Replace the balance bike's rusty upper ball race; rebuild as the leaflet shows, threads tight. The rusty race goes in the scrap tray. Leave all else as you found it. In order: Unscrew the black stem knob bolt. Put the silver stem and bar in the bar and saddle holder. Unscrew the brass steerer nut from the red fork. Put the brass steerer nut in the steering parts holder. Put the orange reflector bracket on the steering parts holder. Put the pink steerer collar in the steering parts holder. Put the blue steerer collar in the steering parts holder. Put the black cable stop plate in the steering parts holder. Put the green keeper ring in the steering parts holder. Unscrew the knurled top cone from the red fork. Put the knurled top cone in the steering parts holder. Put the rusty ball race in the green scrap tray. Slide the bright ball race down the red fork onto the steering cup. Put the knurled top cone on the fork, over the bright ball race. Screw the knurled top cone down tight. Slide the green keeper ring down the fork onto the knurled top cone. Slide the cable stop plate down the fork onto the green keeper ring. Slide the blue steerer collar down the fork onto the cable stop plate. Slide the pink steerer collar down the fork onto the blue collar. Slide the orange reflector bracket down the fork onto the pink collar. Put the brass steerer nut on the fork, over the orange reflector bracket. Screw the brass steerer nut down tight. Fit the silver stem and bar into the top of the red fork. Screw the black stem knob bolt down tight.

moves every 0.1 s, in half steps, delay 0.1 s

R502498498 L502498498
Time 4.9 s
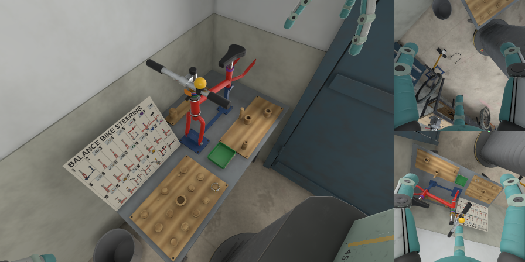C555 R568558353500600500430500429142t500418647i571541647m429541647e632511325 L433574232500600500570500572142t500582647i571459647m429459647e442538166

B502502506
B506508521
L500498498 B510514540
B513519552
B514519553
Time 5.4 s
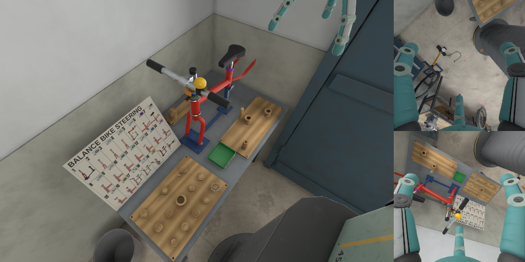C555 R555558353499600499435499424142t500418647i571541647m429541647e622511329 L430573222499600500564501577142t500582647i571459647m429459647e441538159

B512516542
B506509524
R521498503
hold
hold
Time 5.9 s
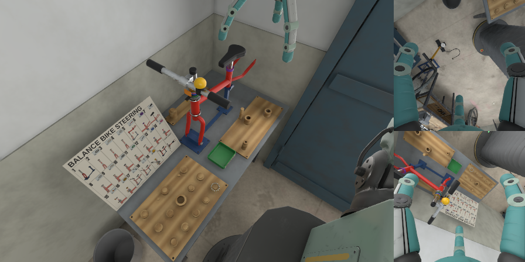C555 R532558348501600500443500417142t500418647i571541647m429541647e602511333 L421574204501600500556499583142t500582647i571459647m429459647e443538142

hold
hold
hold
hold
hold
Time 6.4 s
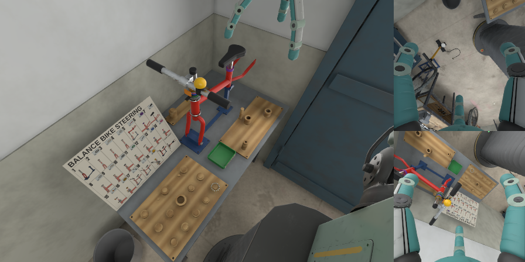C555 R534558349500600500443500418142t500418647i571541647m429541647e602511333 L422574206500600500556500583142t500582647i571459647m429459647e443538143

hold
hold
hold
hold
hold
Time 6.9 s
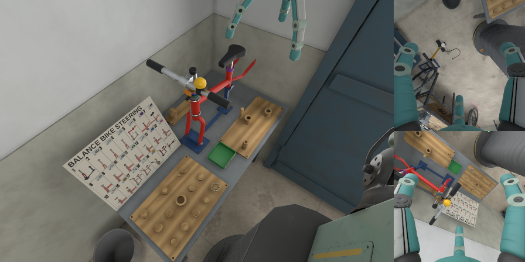C555 R535558349500600500443500418142t500418647i571541647m429541647e602511333 L423573206500600500556500583142t500582647i571459647m429459647e443538142

R502496498
R508494501500504502500
R521492505501508504500
R530490512501512508500
R539488519499514510500
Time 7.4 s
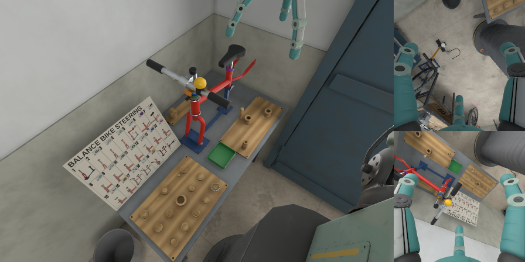C555 R536557350499600500441499419142t500418647i571541647m429541647e603512333 L422574206500600500556500583142t500582647i571459647m429459647e443538142

R546488524498518512500
R552488527498520514500
R556490529498524514500
R562492528496526517500e562536496
R564498528492526519500e564544497
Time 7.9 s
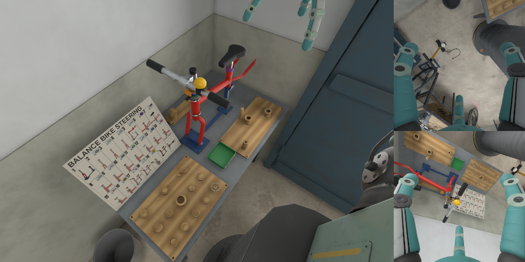C555 R544555355490599499432492427142t500418647i571541647m429541647e614517333 L422574206500600500556500583142t500582647i571459647m429459647e443538142

R566502527491528521500
R564510528489526522500
R560516528489526522500
R552522527487524522500
R544528524485524522500 L502498498
